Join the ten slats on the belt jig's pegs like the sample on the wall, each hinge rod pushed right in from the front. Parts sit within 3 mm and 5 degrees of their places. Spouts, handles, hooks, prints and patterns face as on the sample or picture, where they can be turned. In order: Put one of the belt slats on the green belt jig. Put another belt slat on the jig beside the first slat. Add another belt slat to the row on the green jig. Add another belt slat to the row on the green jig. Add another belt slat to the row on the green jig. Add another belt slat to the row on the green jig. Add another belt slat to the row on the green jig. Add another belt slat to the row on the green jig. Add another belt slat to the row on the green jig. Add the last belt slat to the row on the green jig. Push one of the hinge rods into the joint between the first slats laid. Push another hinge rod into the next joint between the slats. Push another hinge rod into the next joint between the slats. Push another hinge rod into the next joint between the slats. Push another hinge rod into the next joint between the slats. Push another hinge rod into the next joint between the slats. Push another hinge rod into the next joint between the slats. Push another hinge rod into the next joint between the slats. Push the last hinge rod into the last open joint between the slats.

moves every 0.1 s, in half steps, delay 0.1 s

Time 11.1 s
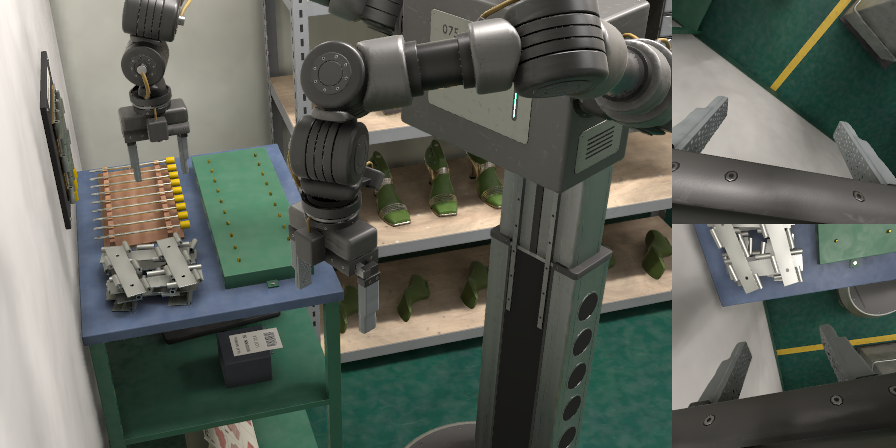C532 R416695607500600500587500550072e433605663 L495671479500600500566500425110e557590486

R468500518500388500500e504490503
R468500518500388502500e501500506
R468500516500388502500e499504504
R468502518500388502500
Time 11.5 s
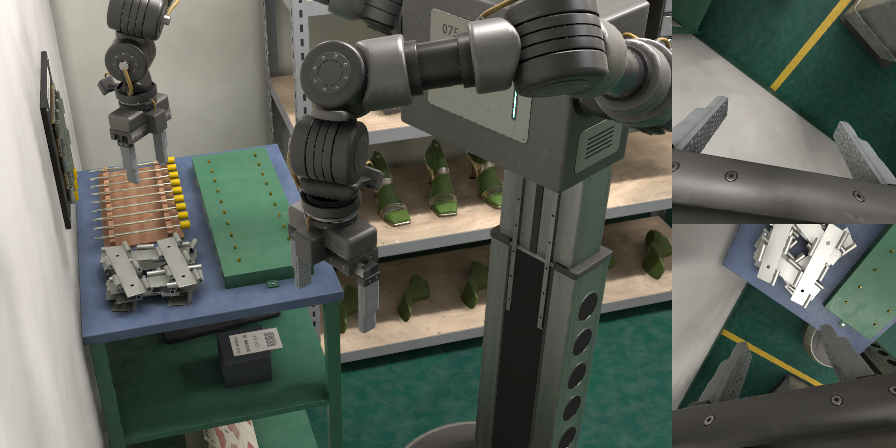C532 R411695610500600500537500593072e433605663 L495671479500600500566500425110e557590486

R468506516500388500500e497510504
R468522516500390500500e493522503
R468546518500388500500e489538502
R468574518500388502500e485558501
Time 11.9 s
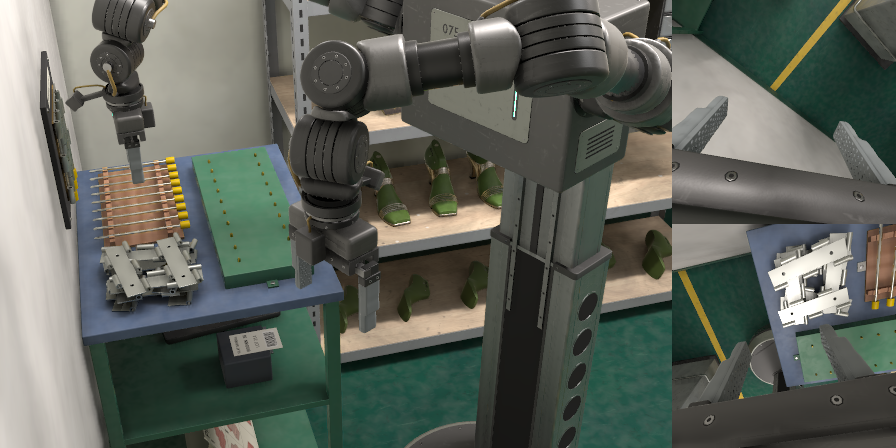C532 R404698614500600500462500593072e432607664 L495671479500600500566500425110e557590486

R468598518500388502500e482576496
R468612518500388502500e483584493 L500498500
R466616518500388500500e486580487
R468614518500390500500e489576484
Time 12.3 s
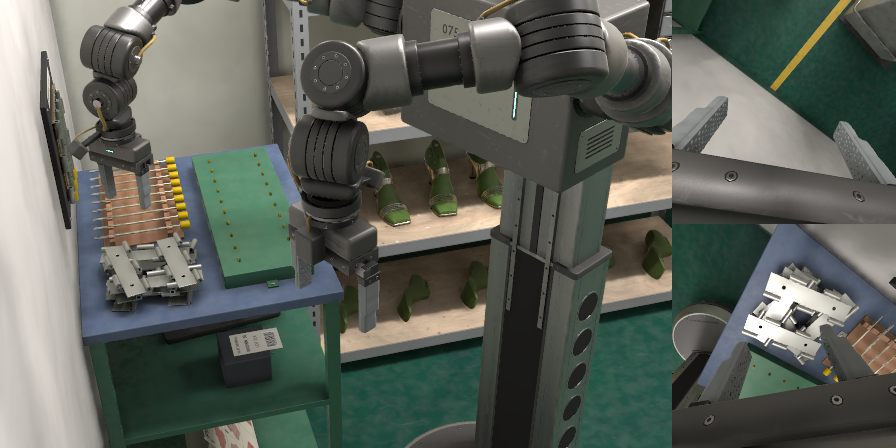C532 R398718617500600500409500541072e429621663 L495671479500600500566500425110e557590486

R470614516500390502500e492574478
R474610515500404502500e497570475
R479602512500422502500e498564471
R487576505498452502500
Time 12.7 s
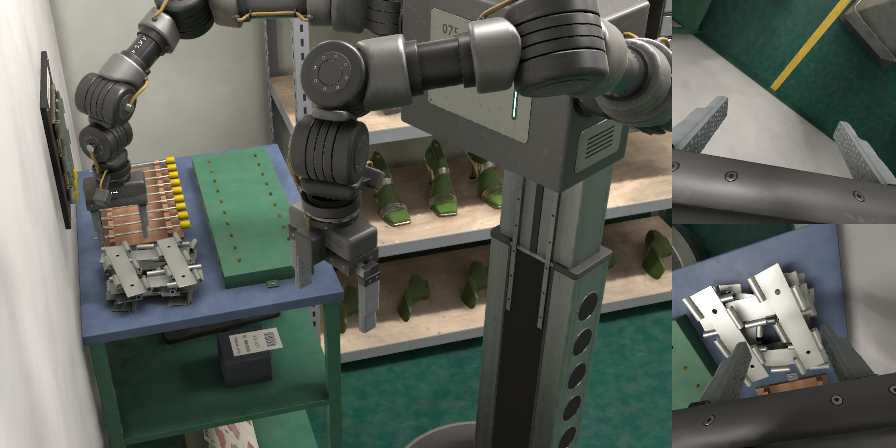C532 R392741621500600501404500472072e428635659 L495671479500600500566500425110e557590485

R493548503498476502500
R498522500500492500500
hold
hold
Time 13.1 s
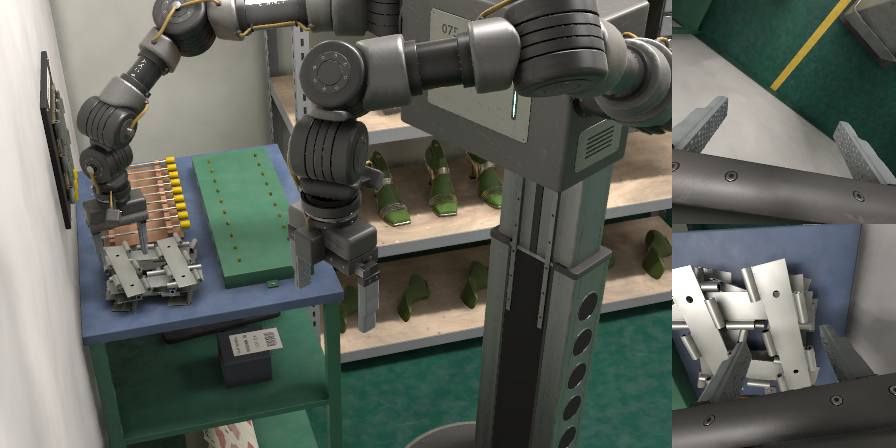C532 R390750621500600500410500457072e428643655 L495671479500600500566500425110e557590485

hold
hold
R500504502
R500510502
R500524500
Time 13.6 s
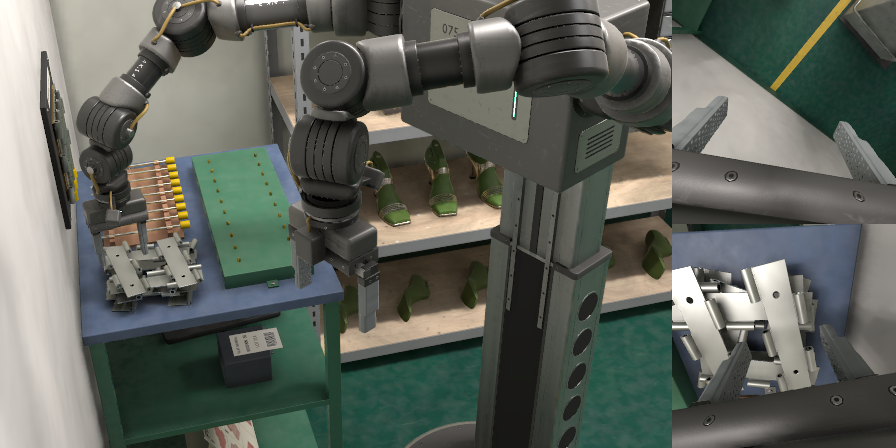C532 R390750621500600500410500457072e428643654 L495671479500600500566500425110e557590485

R500536500
R500540498
R500538500
R500524500
